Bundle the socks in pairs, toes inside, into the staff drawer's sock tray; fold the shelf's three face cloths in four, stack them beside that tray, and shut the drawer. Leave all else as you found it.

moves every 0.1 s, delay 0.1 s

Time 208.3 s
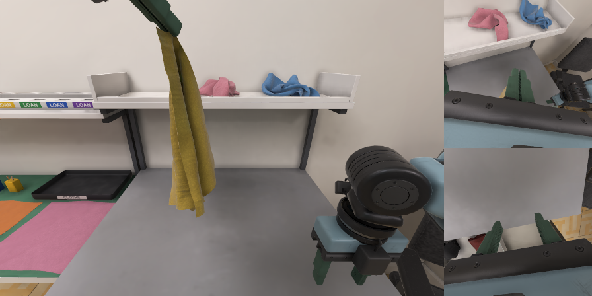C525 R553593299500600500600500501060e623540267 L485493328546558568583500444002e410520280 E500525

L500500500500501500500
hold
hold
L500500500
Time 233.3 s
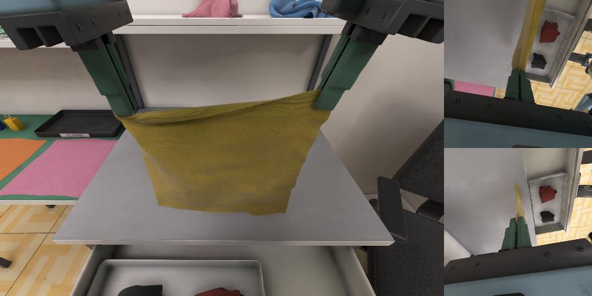C542 R531533298485599500500500400002e607503268 L472533298508600501500500400002e401512276 E500542

R500519504e503506502 L500516503
R500521511e501507504 L500520511
R500522517e499509507 L500522517
R500521520 L500522520
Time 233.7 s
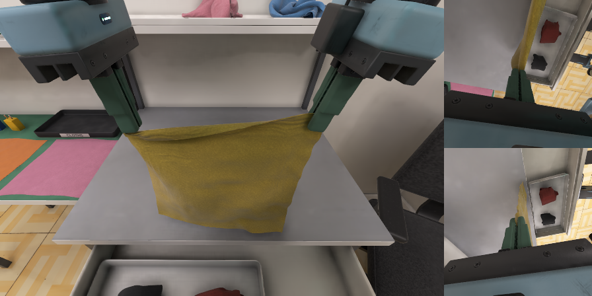C542 R531541299485599500500500400002e608506269 L472540299508600500501500400002e400515277 E500542

R500518521 L500519520
R500516521 L500516521
R500515522 L500515522
R501514523 L500514523
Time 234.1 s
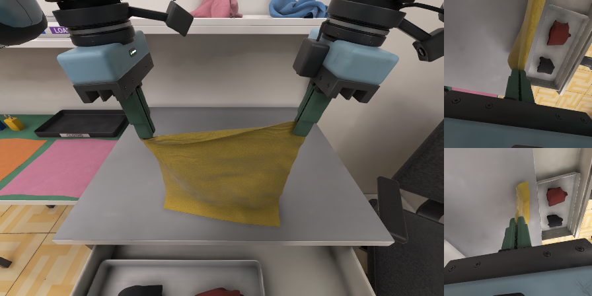C542 R531549308485599500500500400002e607510272 L472548307508600500501500400002e400521279 E500542

R501514524 L500514524
R500514523501500500500 L500514523502500500500e505505504
R500515523502500500500 L500515523503500500500e505505504
R500515523503500500500 L500515523503500500500e505505504
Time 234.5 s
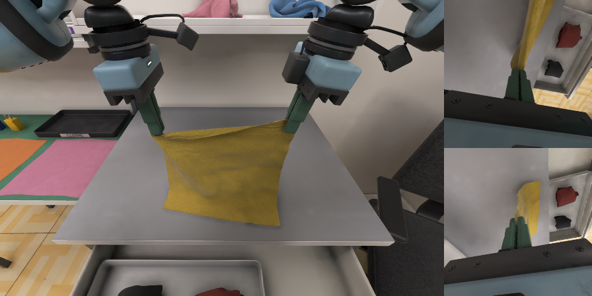C542 R531555317485599500500500400002e604514276 L472554317508600501501501400002e403524282 E500542

R500515523504500500500 L500515523503500500500
R500515523504500499500 L500515523504500500500
R501515524504500500500 L500515523504500500500
R501514524504500500500e494505505 L500515523504500500500
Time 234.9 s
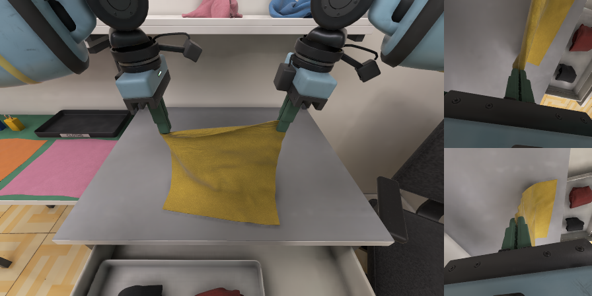C542 R531562328485599505500505400002e601518279 L472561327508600505501505400002e405527284 E500542

R501514524504500500500e493504505 L500515524504500500500
R500513524505500500500 L500513524506500500500
R500513524506500500500 L500512524507500500500
R500511523507500500500 L500512523506500500500
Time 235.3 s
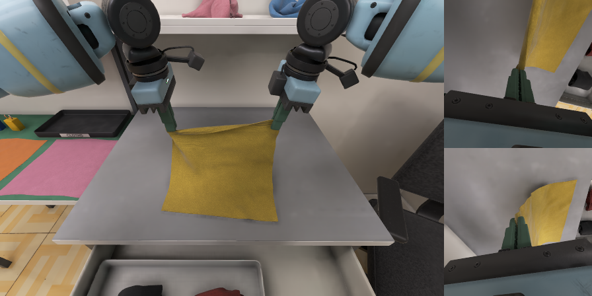C542 R531568338485598510500511401002e598520282 L472567338508599512501512401002e408530285 E500542

R500510521506500500500 L500511521506500500500
R501508517505500500500 L500508517505500500500
R500505512504500500500 L500505512504500500500
R500503507 L500503507
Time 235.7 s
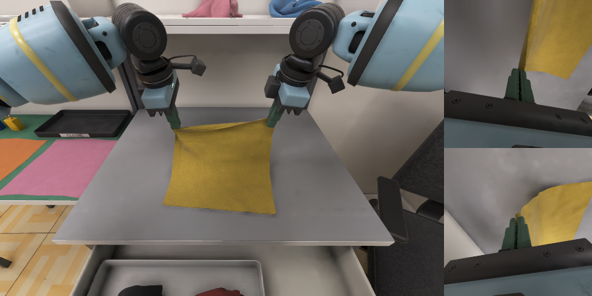C542 R531572347485597519501519402002e596523284 L472571347508598520501520402002e410533287 E500542

hold
hold
hold
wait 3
R500500496501501499500 L501500499501500501500
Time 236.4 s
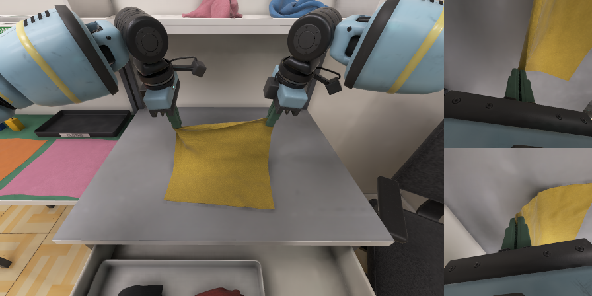C542 R531573349485597520501521402002e596524284 L472572348508597521501521402002e410533287 E500542

R500500492503502499500 L501500498503501501500
R501500488504503498500 L502500496504502502500e495495497
R501501485505504497500e510491492 L502500494505502502500
R500502483506504497500e509489492 L502501493506502502500
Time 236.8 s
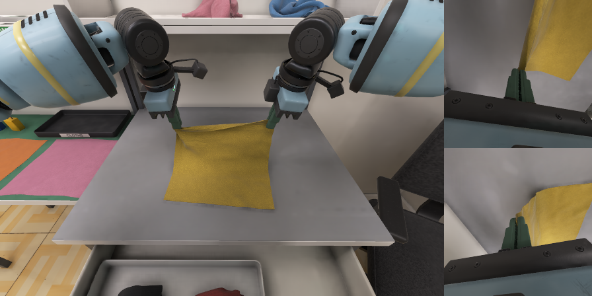C542 R531573346487596524498524403002e598523283 L472572348507597525499525403002e409532286 E500542

R500502482506504497500 L501502492506502503500
R500504481506504496500 L501503491506502503500
R500505482506504496500 L502504490506503503500
R500505482507503497500 L501504489507502502500
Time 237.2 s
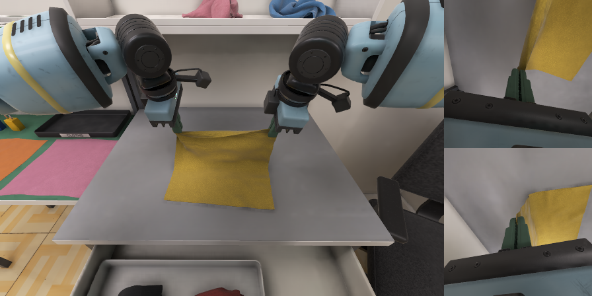C542 R531574338494594534494533406002e601519280 L473573344504594533495533406002e406532285 E500542

R498505482506501498500 L500505488507501500500
R495507484504499499500e507529506 L500505489505501499500
R498505490503500499500 L500505491503500500500
R504506494503502500500e507558509 L500505493502500500500e499501500
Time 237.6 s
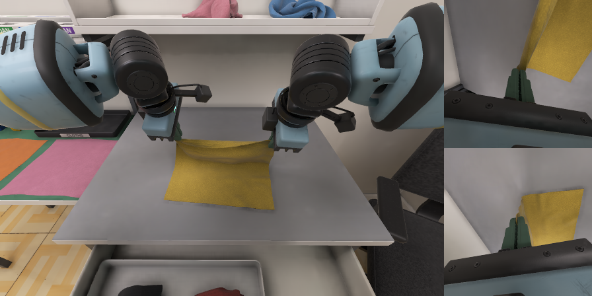C542 R530576330497591542494542409002e604522280 L473575340504591542492542410002e402532284 E500542

R502503494503501500500e505555508 L499503492503500500500
R502508491503501499500e500553506 L498506490504500500500
R499508488506500499500e497550503 L498508486505500499500
R498513485506500499500e495554501 L498512483506500499500
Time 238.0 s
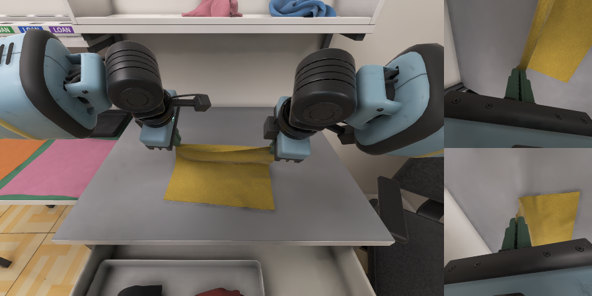C542 R531578327498589546493546412002e606542282 L473577336504589546492546412002e399533282 E500542

R499513485507501499500e494548498 L498512483507500499500
R499513484506501499500e494540496 L498512483506500500500
R499513484505500499500e495534495 L498512483505500500500
R499513485505500499500e495531494 L499512484505500500500
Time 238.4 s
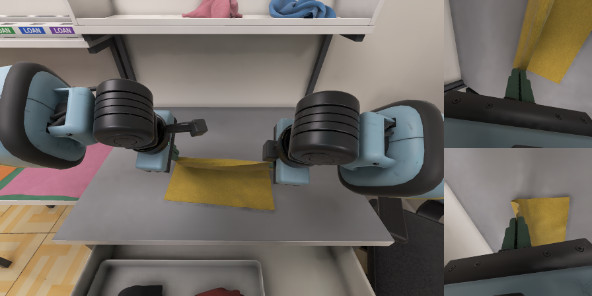C542 R530583321499584555492554416002e604563282 L472582328505584554493554416002e395536280 E500542

R498514485505500499500e495529494 L498513485505500500500
R498515485505500499500e495526493 L498514485504500499500
R498515486504500499500e496524492 L499515486504500499500
R499515487504500499500e497522491 L499515487505500500500
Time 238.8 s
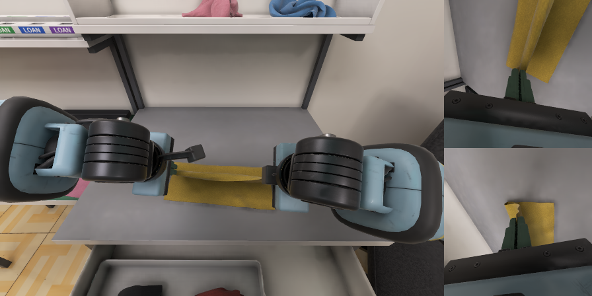C542 R530589314499579561493560421002e602575279 L471588322505580560493560420002e392539279 E500542

R499517488505500499500e499520490 L499516488505500500500
R499517490504500499500e499520490 L499516491504500500500
R499516494503500500500e500518490 L499515494503500500500
R500514498502500500500 L500514498502500500500
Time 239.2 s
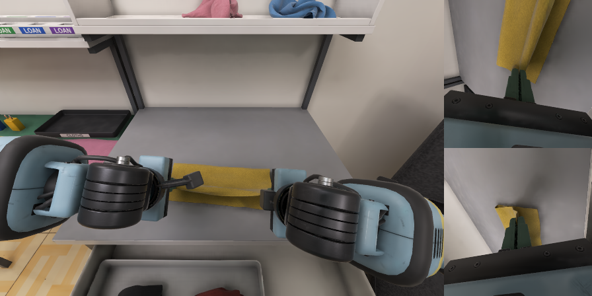C542 R529596309500575566494566425002e601584275 L471595317505576565494565425002e391543279 E500542

R501511502 L501511503
R501506504 L501507504
R500503503 L500503502
hold
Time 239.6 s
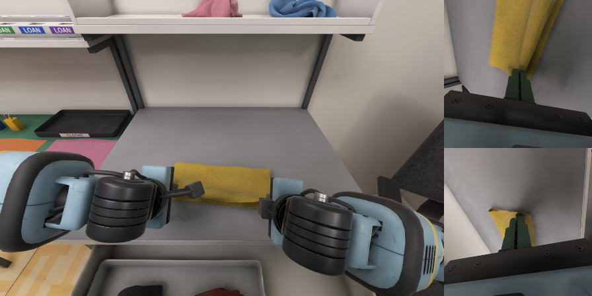C542 R529600309500574567494567426002e602587272 L471599317505575566494567426002e392547279 E500542

hold
hold
R500501498 L499500499
R500501497 L498500497
R500502497 L498501496
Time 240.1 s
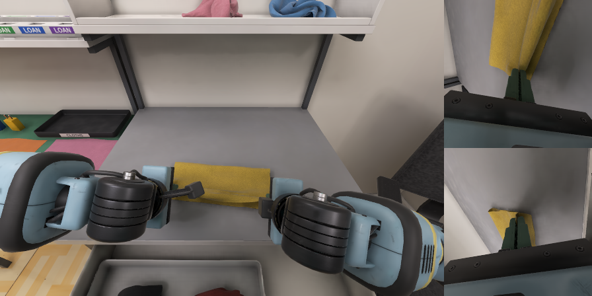C542 R529600309500574567494567426002e602587272 L471599317505575566494567426002e392547279 E500542

R499502497 L499501497501500500500
hold
R500500499 L500500499
hold
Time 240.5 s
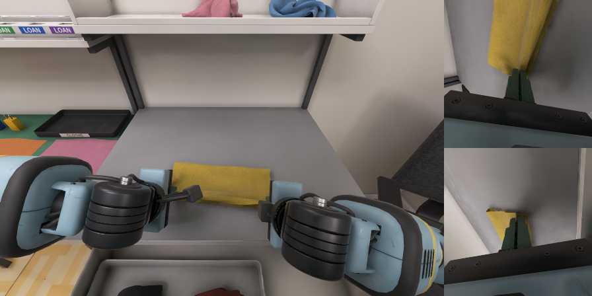C542 R529601308500574567494567426002e601588272 L471599316505574567494567426002e391547278 E500542

L500500500
hold
R500500500501500500506 L500500500500500500510
R500499500 L500499500500500500507
R500498500500500500510 L500499500499500500508
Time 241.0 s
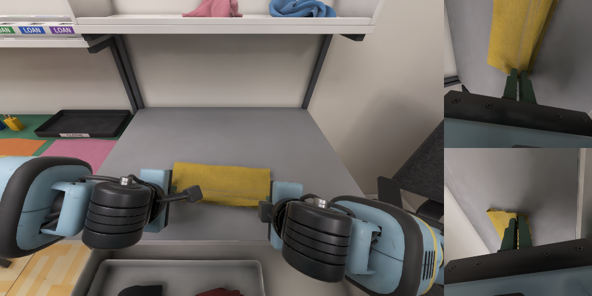C542 R529601308500574568494567426006e602588272 L471600316505574567494567426011e391547278 E500542

L500498500
R500498500 L500498500
hold
hold
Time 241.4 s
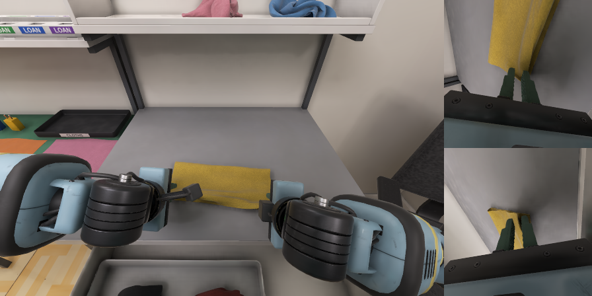C542 R529600308500574567493567426014e601588272 L471599316505575566494567426014e391547278 E500542

hold
R502497495498498499500 L499495494
R505493489496496497500 L498491487500501499500
R508490486494494496500 L496487484
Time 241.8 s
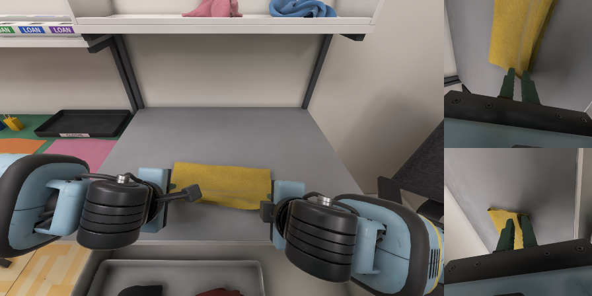C542 R530599306499575566496566425014e602588272 L470597314506575566494567426014e391546278 E500542

R509489487492493495503e508484505 L493485485499500500503
R510488493491490494500e512479505 L491484490496500501500
R510488497491487493503 L490486494492500501506
R511488500491486493500 L490486497490500501500
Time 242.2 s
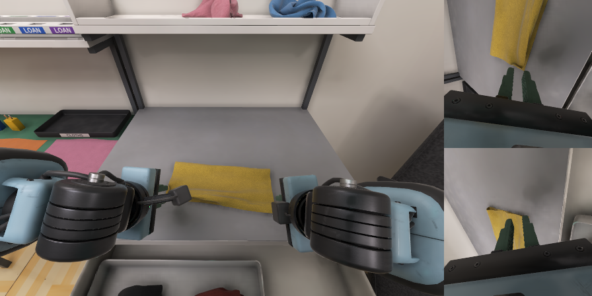C542 R534594302498582557511557418019e605582273 L467591308506577563493564423020e387543276 E500542

R512488501491485494500e516478499 L490487497490500501500
R512489502491486494500e518471500 L490487498490500501500
R512490502491486494505e518468499 L490487498490500501505
R513491503491486494500e518469497 L490488498490500501500
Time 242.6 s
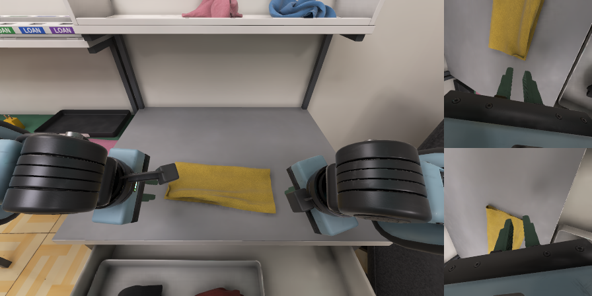C542 R539590303495589545534544417024e612572274 L463585307505586551493551415025e383538272 E500542

R514491505491486494503e516471496 L490489498490500501500
R514491507491485493500e510474498 L490491499490500501500
R513492508491485493500e509476498 L490492501490500501504
R513494510491487494500e508477498 L491494501491500501500
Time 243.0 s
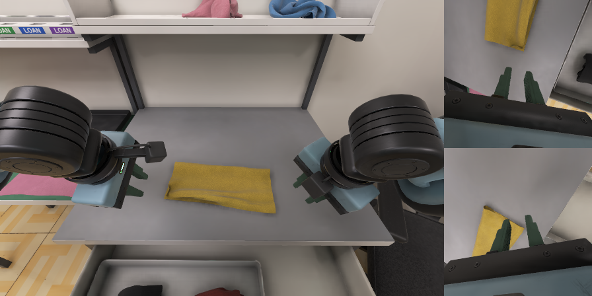C542 R545586305496595532556528422027e618560272 L458581307504592538492538408029e381534269 E500542

R512496510492489495503e504480499 L492495501492500501500
R510497509494491496500e503488499 L494497501493500501500
R508498507496493497500 L496498501495500500500
R504500504
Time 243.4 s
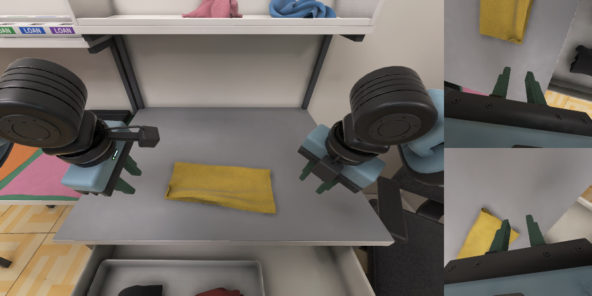C542 R549584309499598521569516430030e620552272 L455579307503596527491527404029e380533268 E500542

R501500502 L499500500
hold
hold
R504496501501498499500 L501500501499497500500
R509492502501497499500 L502500502498493500500
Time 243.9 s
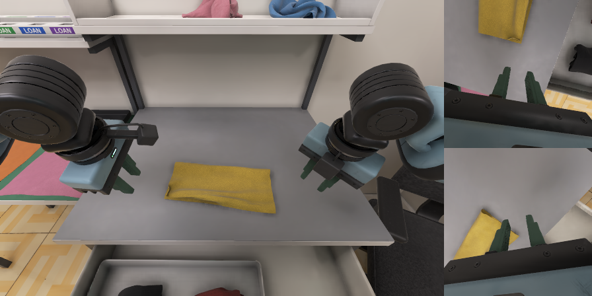C542 R550584310499598520571515431030e620552272 L455579307503597526491526404029e380533268 E500542

R514488504502496499500 L504501502498490499500
R517485505502495499500 L507501502498489499500
R519481507502494498500 L509501502497487498500
R520479508503494498500 L511501503497485498500
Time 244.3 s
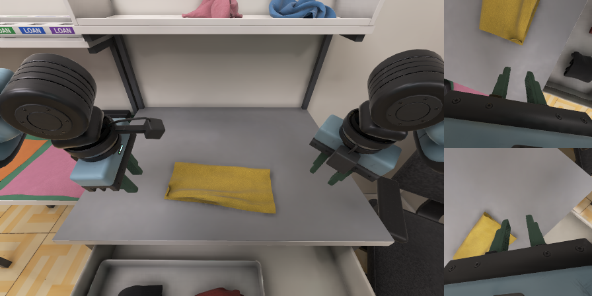C542 R555580311500597523575515436030e623550269 L457580308501597523504523403029e383533271 E500542

R519477509503494498500e506495494 L513502503496484498500e514495511
R518476510503494498500e505486494 L515502503496484498500
R515476511503493498500e507479492 L516501504497485498500
R514475511503493498500e505480493 L517502504497485498500
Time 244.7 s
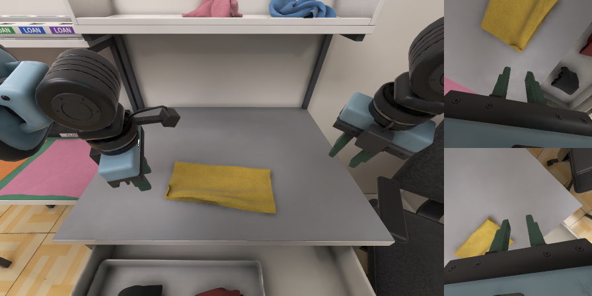C542 R563570315500596527581515444030e626545266 L462580309500598518528517405029e389531275 E500542

R512474511503493498500e501485497 L518502504496484498500
R510474512503494498500 L519502504496484498500
R507474512503494497500 L520503504497485498500
R505473512503493497500 L521503504497485498500
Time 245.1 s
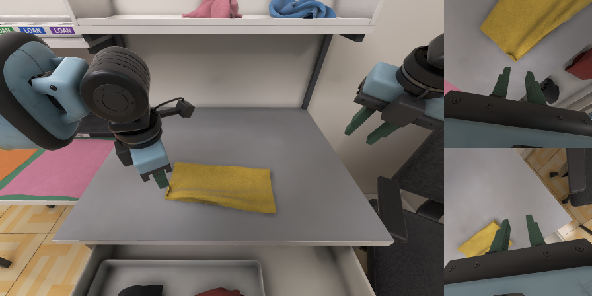C542 R569559320500595531587515453030e627538264 L470581311499599512549511414029e397531280 E500542

R502472513504493498500 L522503504497485498500
R501471513505494497500e495477500 L524503504497484498503
R499469515507493496500 L527503505498484499500
R499467516508493496500 L530504506498484499500
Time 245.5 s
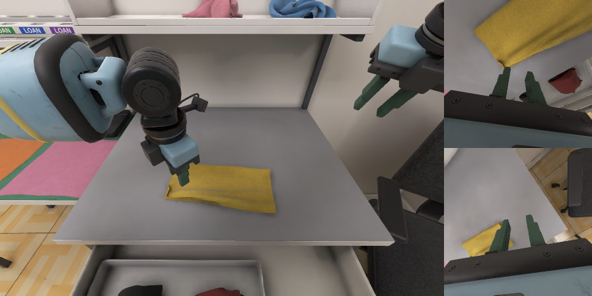C542 R570547326501593536592514463030e625532266 L480582313500600507568506427030e406532285 E500542

R498467518508493497500 L534505506498484499500
R498466520509494497500 L536505507498484499500
R498465521509494496500 L537505506498485499500e537500508
R498464522509493496500 L538506506498485499500e538499506
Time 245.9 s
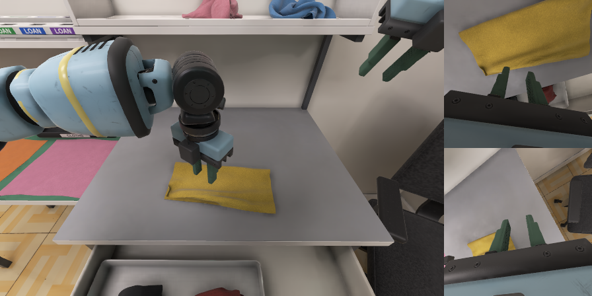C542 R569533334501588547596513474030e621526268 L494584315499600504584503446032e420533290 E500542

R497464523508493496500 L538506506498484500503
R497465523508493496503 L536508505499484500500
R497466524508494496500 L533509504499486500500
R495466524508494496508e483482504 L530509504499487500500
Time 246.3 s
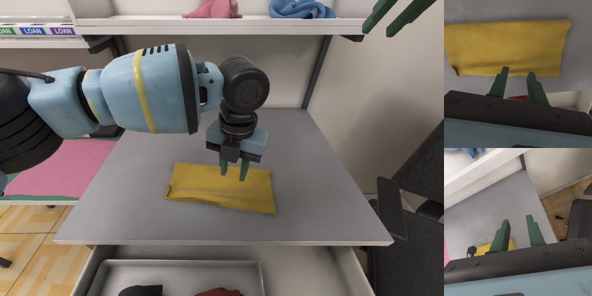C542 R568517344500582557598510486033e614519271 L510587318499600500594501467035e437533292 E500542

R491467524508494495500 L528511503500489501500
R487468524507495495506 L526513502501491502500
R483471523506496496500 L523513502501493502500
R483474522506496497503 L520513501501493502500
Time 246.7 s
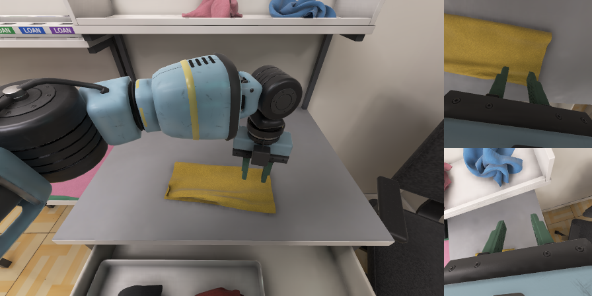C542 R564503354500575566600504495047e605511274 L522592319497600499599503483035e452536291 E500542

R485479518505497497500 L515512500501494501500
R489485513503498497500 L511509500501496501500
R494492507 L506504501
R499497502501499500500 L502501500
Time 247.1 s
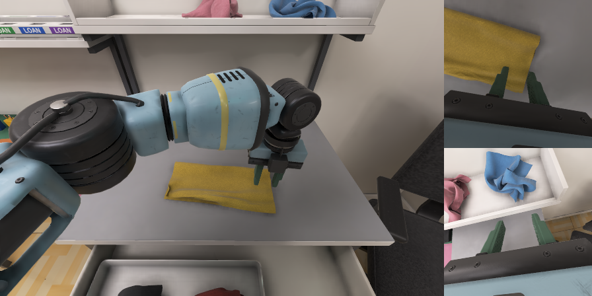C542 R558494362500571570600500500050e593505277 L529596319495600500600505492035e461539290 E500542

hold
L500500500
hold
L501505500500499500500e500499499
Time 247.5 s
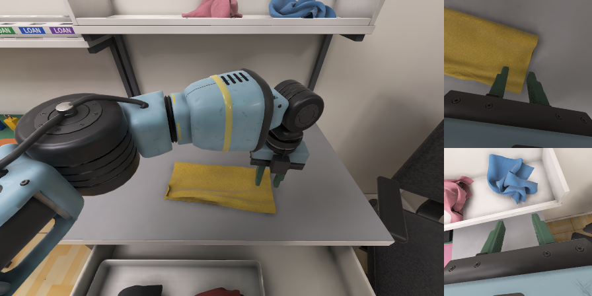C542 R557493362500571571600500501050e593505277 L530597319495600500600505492035e461540290 E500542

L502509499500498500500
L502511499501498500500
L502511499501498500500
L501507499
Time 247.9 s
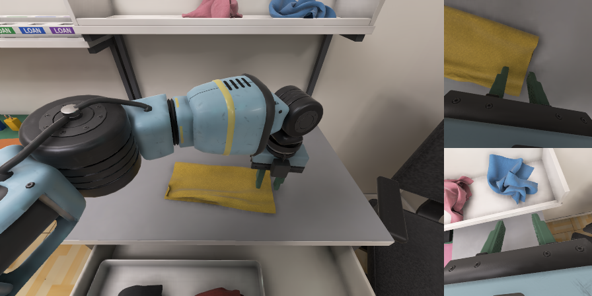C542 R557493362500571571600500501050e593505277 L530600319495600500600505494035e462540290 E500542

hold
hold
hold
L500501500
L500502500
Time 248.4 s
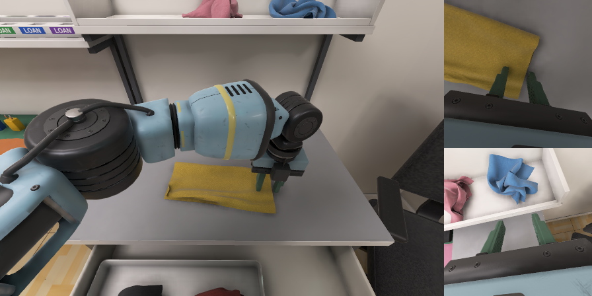C542 R557493362500571571600500501050e593505277 L531602319495600501600505495035e462541290 E500542

L500503500
L500503500
L500503500
L499503500
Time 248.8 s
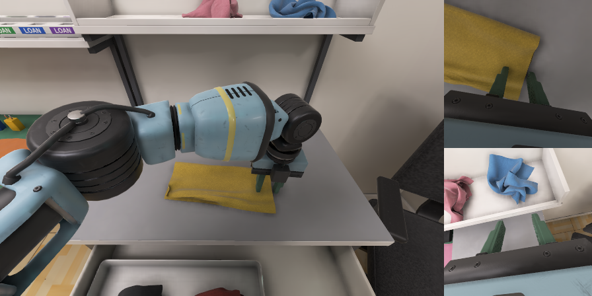C542 R557493362500571571600500501050e593505277 L531603319495600501600505495035e462542290 E500542

L499502500500500500493
L498502501
L496502501500500501490
L495502501500500501490
